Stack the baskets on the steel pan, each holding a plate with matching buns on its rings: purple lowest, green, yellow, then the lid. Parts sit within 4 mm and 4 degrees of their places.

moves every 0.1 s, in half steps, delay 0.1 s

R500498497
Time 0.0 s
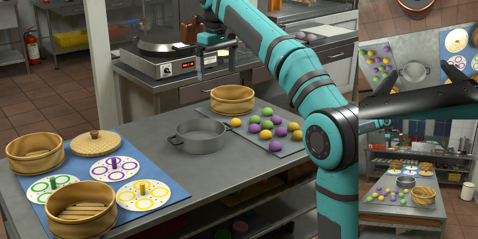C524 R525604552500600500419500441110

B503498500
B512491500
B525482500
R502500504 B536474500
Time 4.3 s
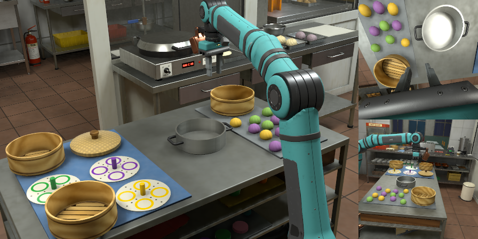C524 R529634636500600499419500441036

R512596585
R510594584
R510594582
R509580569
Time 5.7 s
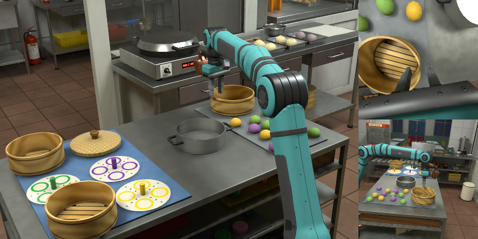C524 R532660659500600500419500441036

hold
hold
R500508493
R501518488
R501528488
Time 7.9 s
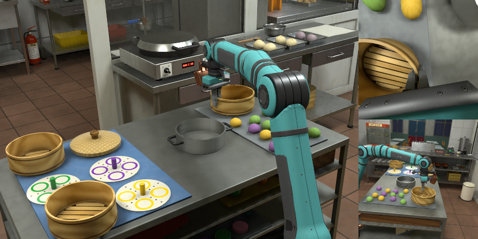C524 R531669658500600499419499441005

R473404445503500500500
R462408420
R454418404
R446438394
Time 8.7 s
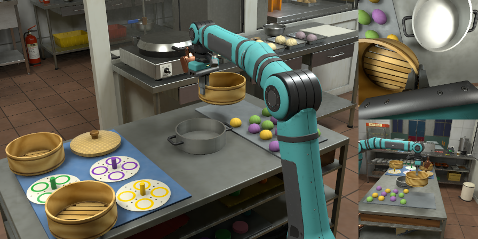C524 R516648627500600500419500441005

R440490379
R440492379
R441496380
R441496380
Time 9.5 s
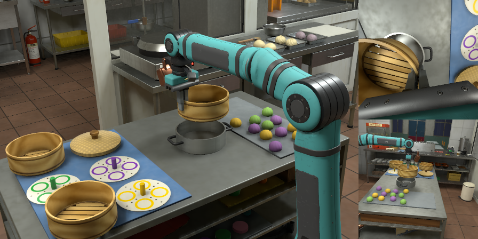C524 R497647590500600500419500441005

hold
hold
hold
hold
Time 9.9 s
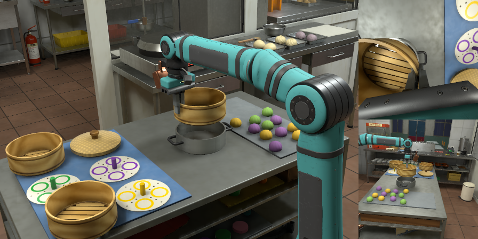C524 R495647585500600500419500441005

hold
hold
R503496500
hold
hold
R503498500
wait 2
R501516498
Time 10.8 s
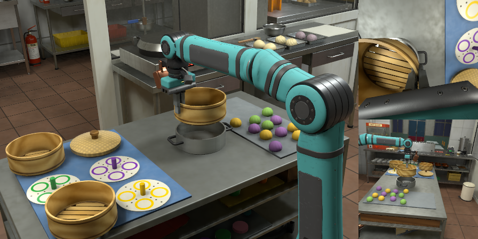C524 R495647585500600500419500441005

R501536498
R501558498
R503564500
R503552500501500498500
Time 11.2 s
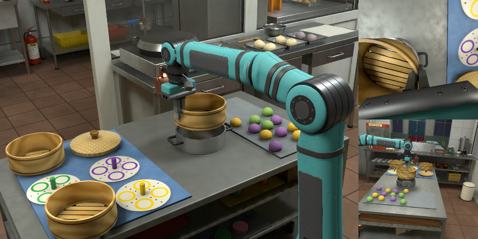C524 R495655586500600500419500441005

R501534498
R501518498
R501510498
R501506498
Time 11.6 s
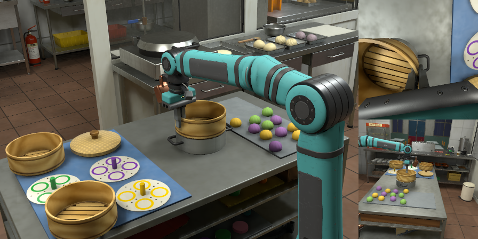C524 R495661586500600500419500441005

R501502498
hold
hold
hold
R501498498500500500521
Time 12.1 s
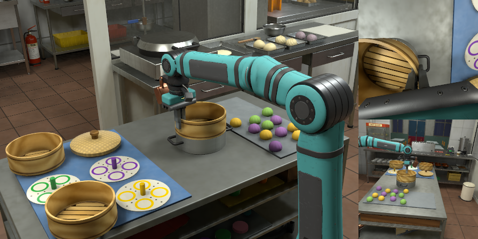C524 R495661586500600500419500441005

hold
hold
hold
R501484498
R501456498
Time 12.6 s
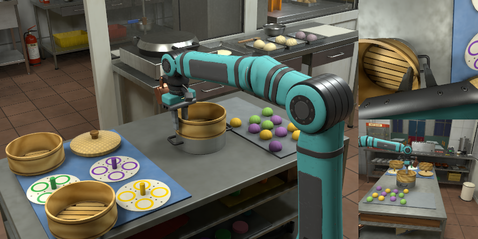C524 R495661586500600500419500441026

R498428496
R489408492
R467412478500500500518
R435432460
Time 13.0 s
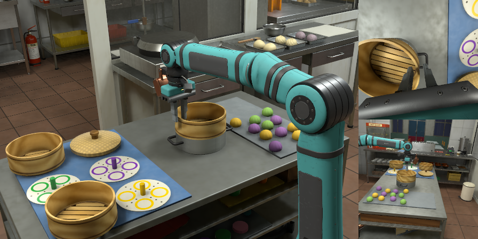C524 R494650585500600500419500441026

R407464444
R389496436
R385522433
R387540434
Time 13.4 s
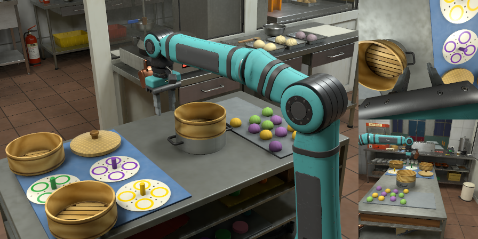C524 R478644576501600500419501441044

R390552434
R391560435
R395564437
R396568439
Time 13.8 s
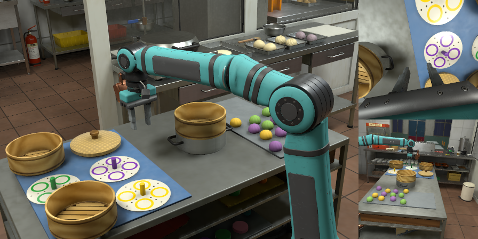C524 R461652566501600500419501441044

R407564444
R421554452
R445536467
R471518481
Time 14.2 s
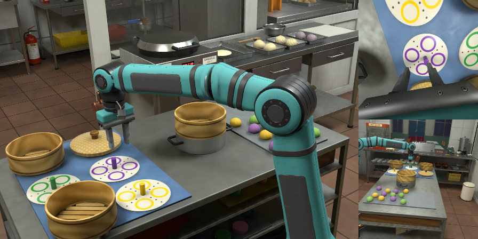C524 R442664556501600500419501441044

hold
hold
hold
hold
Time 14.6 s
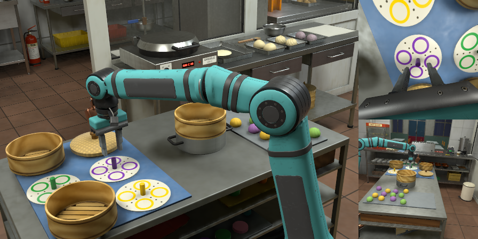C524 R440666554501600500419501441044

hold
hold
R503498502
hold
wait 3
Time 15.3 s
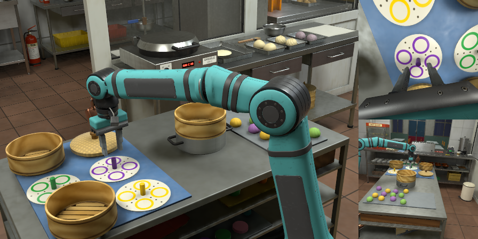C524 R440666554500600500419500441044

R504516498
R504536498
R503556500
R503564500
R503554500
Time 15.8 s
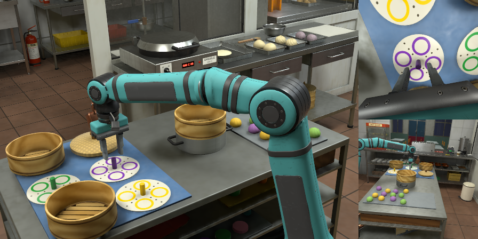C524 R440673554501600500419501441044

R503538500
R503516500
hold
R503498500
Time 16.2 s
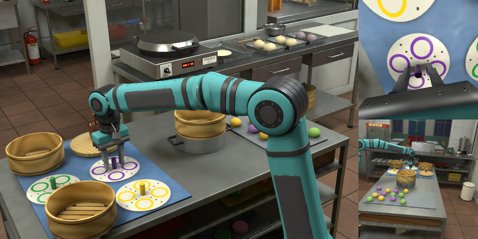C524 R440680554501600500419501441044

R503496500500500500460
R503498500500500500460
R503498500500500500460
hold
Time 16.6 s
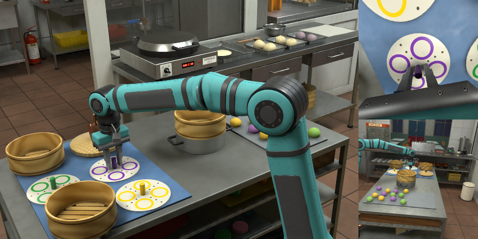C524 R440680554501600500419501441015

hold
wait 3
R503472500502502501500
R508444503502504501500
R523412512500510503500
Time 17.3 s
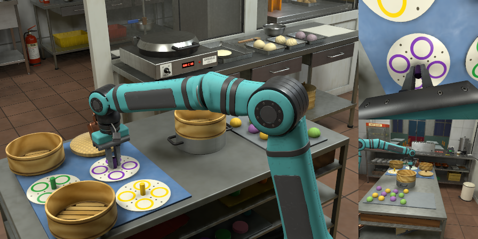C524 R440676554500600501419501442015

R544396524499514502500
R562394536500518500500
R575398542500520500500
R585406549500520500500
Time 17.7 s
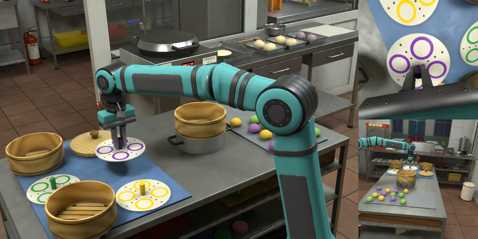C524 R447661559500600500414500448015

R590414552500520500500
R595422556501520498500
R598428558501520498500
R602438561501520498500
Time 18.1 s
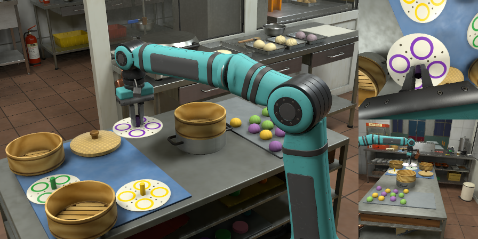C524 R463647568500600500409500459015

R606450563500520500500
R610466565500520500500
R614478566500520500500
R615490568501520498500
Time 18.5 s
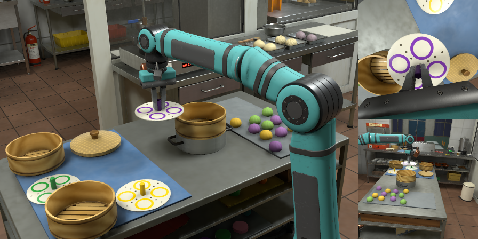C524 R481639579499600500404499471015

R615496569501520498500
R615500569500520498500
R610500566500520498500
R597502557502518498500
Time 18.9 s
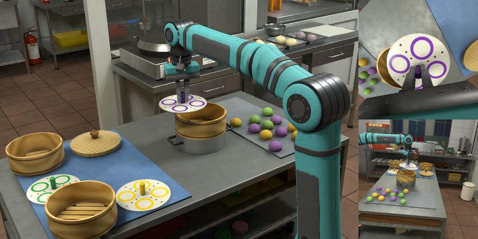C524 R503638593500600499401500484015

R578502545502514500500
R549502527
hold
hold
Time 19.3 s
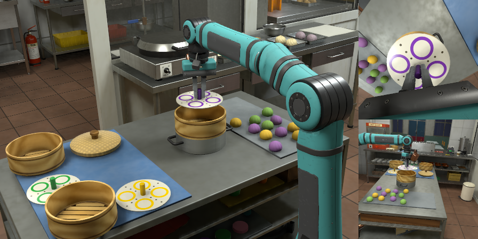C524 R513639599499600500400499490015

R500498498500500498500
hold
hold
hold
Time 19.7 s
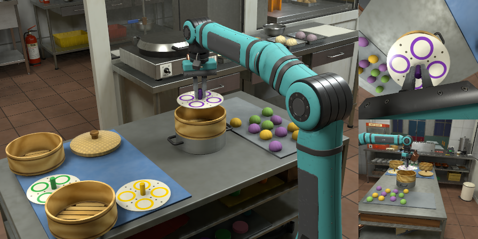C524 R513639599500600500400500490015

hold
hold
R498496496
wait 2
R500498498
hold
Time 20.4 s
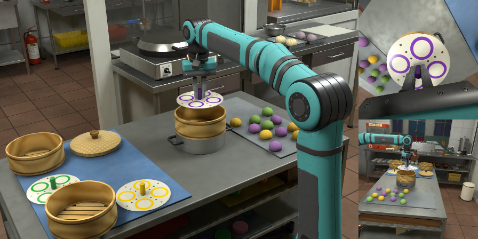C524 R513639599500600500400500490015

hold
R502520498
R502542498
R502566498
R500572498
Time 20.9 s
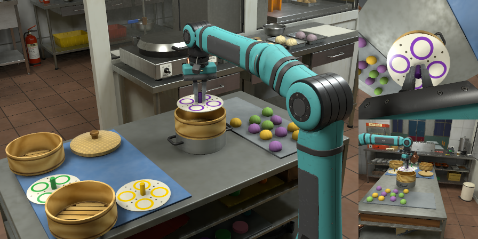C524 R513645599500600500400500490015

R500580498
R500584498
R500578498
R500564498
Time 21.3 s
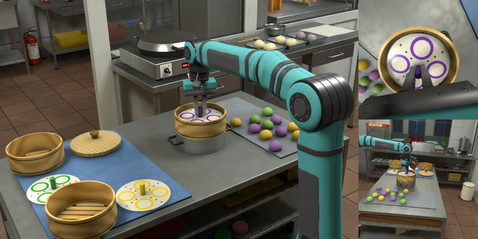C524 R513660599500600500400500490015

R500544498
R500526498500500500519
R500512498
hold
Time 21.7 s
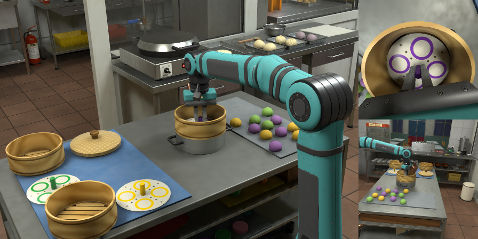C524 R513666599500600500400500490025

hold
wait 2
R502470498
R502440498
R504406498
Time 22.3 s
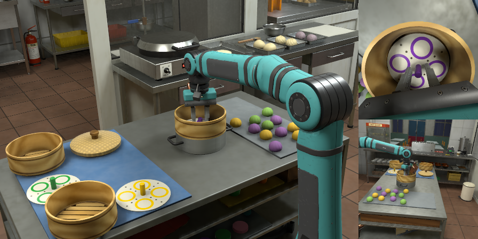C524 R513664599500600500400500490034

R510390501500502500524
R531400511500504500500
R556424521
R587460536500506500500
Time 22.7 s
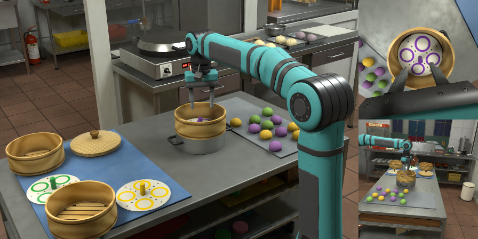C524 R516647600500600500400500492058

R609488545500506500500
R621510549500506500500
R623526550500506500500
R624534549500506500500
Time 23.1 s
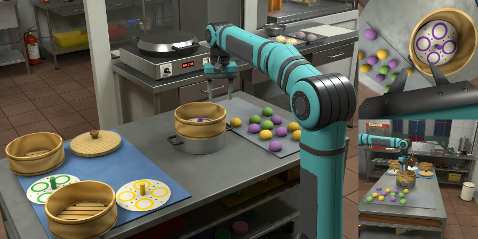C524 R537646609499600500400499495058

R622538550502506498500
R622540548502506498500
R621542547502506498500
R619544548500506498500
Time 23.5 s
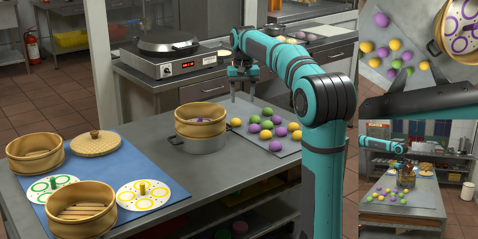C524 R555652616499600500400499499058

R618548547500506498500
R616552548500506498500
R613552545502506500500
R597546536
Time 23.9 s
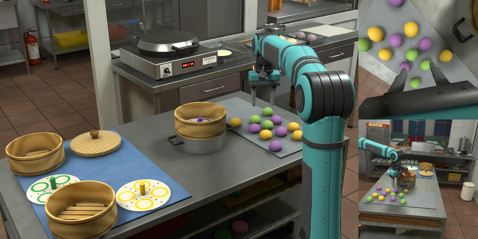C524 R578662626499600500400499503058

R575538528502504498500
R545522514
hold
R504500500
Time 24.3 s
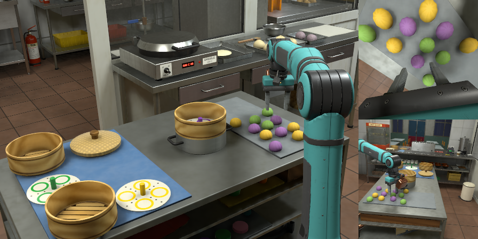C524 R588667630500600500400500505058

R500498498500500500500
hold
R500500498500500500497
R498516498500500500496
R498536498
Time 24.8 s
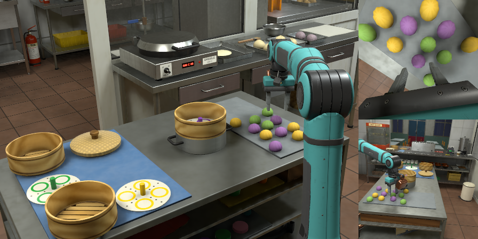C524 R588668630500600500400500505055

R498556498500500500497
R500562498
R500552496500500500497
R500536498
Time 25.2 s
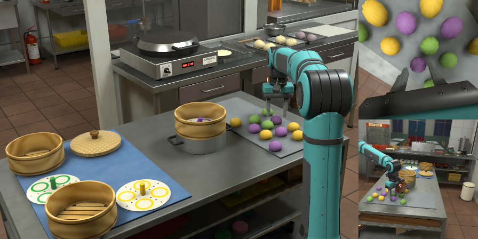C524 R588677630500600500400500505048

R500518498502500500497
hold
hold
hold
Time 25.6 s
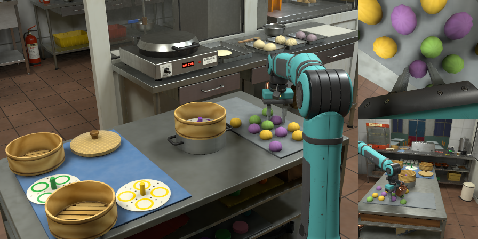C524 R588680630500600501400500505046

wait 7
R500500496500500500497
R500500496500500500496
R500500496500500500509
R500500496500500500497
